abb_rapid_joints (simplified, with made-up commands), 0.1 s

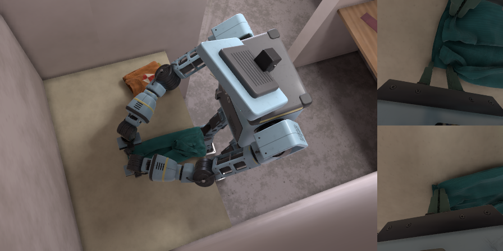R joints 67 2 -70 44 61 -73 -52, 545 -32 22, 1 15 -99, -100 0 -1, 2. L joints 59 1 -47 45 38 -83 -60, 547 83 16, 0 -7 -100, -100 0 0, 32. Torso joints 511. Base. Camera 590 474 1670, -21 -31 -93, -94 32 11
T_ROB_R: MoveAbsJ [66.6,2.0,-69.6,43.9,61.0,-72.9,-51.8], v10, fine, tool0;
T_ROB_R: g_MoveTo 2.0;
T_ROB_L: MoveAbsJ [58.8,1.2,-46.9,45.5,38.2,-83.1,-59.7], v10, fine, tool0;
T_ROB_L: g_MoveTo 31.9;
Set_torso [511.5];
Set_base [0.0,0.0,0.0];

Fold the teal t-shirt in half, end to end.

T_ROB_R: MoveAbsJ [66.8,1.9,-69.5,43.9,61.0,-73.0,-51.9], v20, fine, tool0;
T_ROB_R: g_MoveTo 0.6;
T_ROB_L: MoveAbsJ [58.8,1.1,-46.9,45.1,38.2,-82.8,-59.8], v30, fine, tool0;
T_ROB_L: g_MoveTo 23.9;
Set_base [-0.2,0.2,0.0];
